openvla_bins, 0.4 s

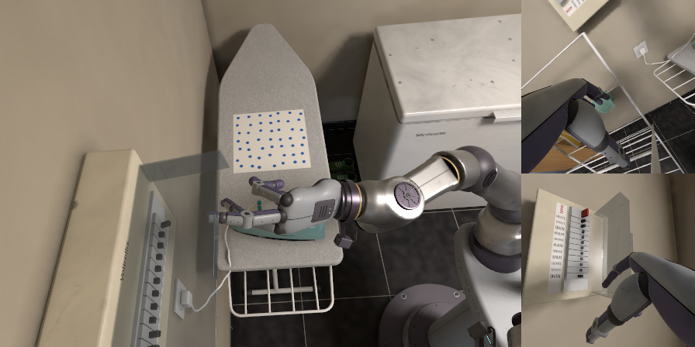R -34 33 606, -90 -29 34, -42 29 -86, 106, tips 17 -12 136, 24 74 138, 5 157 122, -11 25 77. L 242 388 669, 7 54 84, 99 -14 1, 106, tips 17 12 136, 28 -115 137, 6 -116 138, -18 -116 134. Camera 1973, -7 -54 -84

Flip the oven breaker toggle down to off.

116 128 174 130 132 129 255 128 128 128 128 128 128 128 129 128 128 128 128 128 128 128 128 128 128 255 128 128 128 128 128 128 128 128 128 128 128 128
